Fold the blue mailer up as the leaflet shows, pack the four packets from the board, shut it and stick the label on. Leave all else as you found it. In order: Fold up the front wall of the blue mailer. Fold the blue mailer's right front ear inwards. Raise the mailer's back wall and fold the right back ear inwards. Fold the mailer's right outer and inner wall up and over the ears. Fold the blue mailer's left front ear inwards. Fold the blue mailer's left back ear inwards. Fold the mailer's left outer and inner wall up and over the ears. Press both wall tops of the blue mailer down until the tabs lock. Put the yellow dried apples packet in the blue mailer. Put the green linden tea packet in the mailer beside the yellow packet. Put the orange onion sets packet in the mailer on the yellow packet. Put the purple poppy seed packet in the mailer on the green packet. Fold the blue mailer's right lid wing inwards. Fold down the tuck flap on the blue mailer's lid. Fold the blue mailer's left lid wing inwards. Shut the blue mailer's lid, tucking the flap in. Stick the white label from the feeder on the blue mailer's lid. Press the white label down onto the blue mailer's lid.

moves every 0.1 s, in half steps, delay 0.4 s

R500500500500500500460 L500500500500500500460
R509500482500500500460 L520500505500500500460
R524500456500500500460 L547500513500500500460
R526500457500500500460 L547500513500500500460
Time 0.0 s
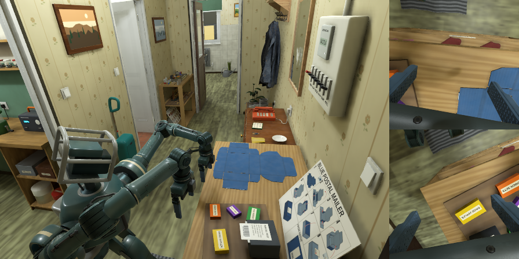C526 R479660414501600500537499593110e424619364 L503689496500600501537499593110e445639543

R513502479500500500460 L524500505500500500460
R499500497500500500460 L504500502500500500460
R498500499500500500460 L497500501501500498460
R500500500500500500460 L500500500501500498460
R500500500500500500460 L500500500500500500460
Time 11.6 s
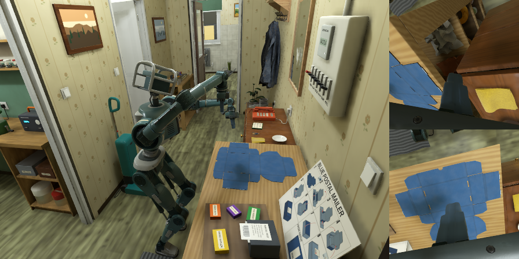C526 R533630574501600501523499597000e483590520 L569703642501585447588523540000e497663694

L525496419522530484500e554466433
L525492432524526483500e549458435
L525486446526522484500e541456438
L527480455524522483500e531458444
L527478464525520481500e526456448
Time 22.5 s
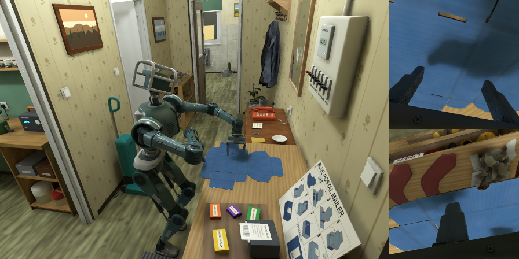C526 R499707555539591490524500597000e491650489 L553710562489588454597500476090e523658653

R529528492
R523486494
R521454495e504464488
R522438493502500501500e502454487
R538436492505500498500
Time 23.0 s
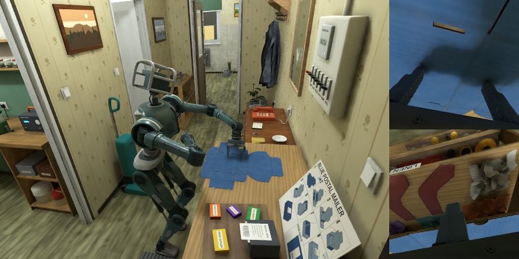C526 R499720557540591490524500597000e490657490 L553713562489588453597499476090e523659653

R550442490511500496500
R561452486513500496500
R564466483516500495500
R567484482519502494500
R567500482518502496500
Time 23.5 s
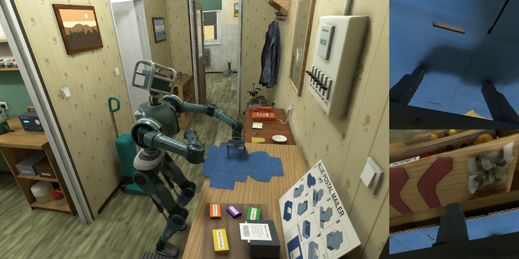C526 R504707556540592493523497597000e489647484 L554713562490588453597499477090e523659653

R557512484513500496500
R542518488508500497500e488502487
R529518492e496504496
R521518495e498510499
R518518496e500508500
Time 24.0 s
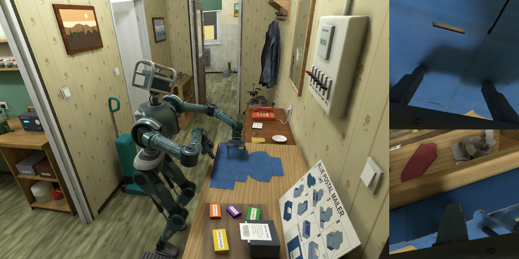C526 R520701552542590507523482595000e482647475 L554713562490588453597499477090e523659653

R518518496
R516516495
R513514496
hold
hold
